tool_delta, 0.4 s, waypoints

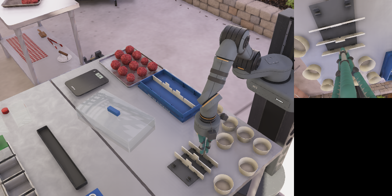R 202 1043 830, 1 100 0, -94 1 34, 9. Base. Camera 1092, -3 66 75, 100 5 0

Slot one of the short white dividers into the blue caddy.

R500500444500500500497
